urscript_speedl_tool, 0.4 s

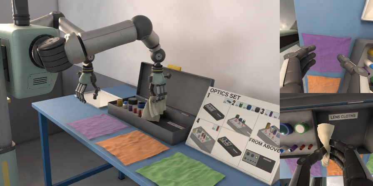R 96 490 1456, -1 100 0, 65 0 -76, 1, tips 0 -7 142, 23 10 145, 0 12 146, -23 9 145. L -271 511 1510, 0 100 0, 76 0 65, 58, tips 0 39 145, 23 -37 146, 0 -37 147, -23 -37 147. Base. Camera 647, 1 30 95, 100 -2 0

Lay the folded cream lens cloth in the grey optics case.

speedl(in_tool([0.002, 0.002, 0.026, 0.00, 0.00, 0.00]), a=5) # right
rq_move(255) # right
set_thumb([0.000, 0.000, 0.000]) # right
set_index([0.000, 0.000, 0.000]) # right
set_middle([0.000, 0.000, 0.000]) # right
set_ring([0.000, 0.000, 0.000]) # right
speedl(in_tool([0.000, 0.000, 0.000, 0.00, 0.00, 0.00]), a=5) # left
rq_move(136) # left
set_thumb([0.000, 0.000, 0.000]) # left
set_index([0.000, 0.000, 0.000]) # left
set_middle([0.000, 0.000, 0.000]) # left
set_ring([0.000, 0.000, 0.000]) # left
set_base([0.000, 0.000, 0.000])
